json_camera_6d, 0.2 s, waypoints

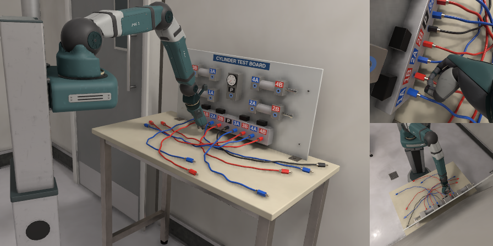R 65 2 1647, -7 29 95, 44 87 -23, 0, tips 18 37 106, 19 50 108, 7 45 62. Base. Camera 1396, 5 -95 -31
{"arm": {"position": [0.065, 0.002, 1.647], "rotation": [0.894, -0.405, 0.194, 0.443, 0.866, -0.234], "gripper": 0.000, "thumb": [0.018, 0.037, 0.106], "index": [0.019, 0.050, 0.108], "middle": [0.007, 0.045, 0.062]}, "base": [0.000, 0.000, 0.000]}

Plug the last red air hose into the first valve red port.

{"arm": {"position": [0.066, 0.001, 1.650], "rotation": [0.943, -0.306, 0.135, 0.332, 0.899, -0.285], "gripper": 0.000, "thumb": [0.022, 0.062, 0.089], "index": [0.025, 0.028, 0.088], "middle": [0.007, 0.045, 0.062]}, "base": [0.000, 0.000, 0.000]}
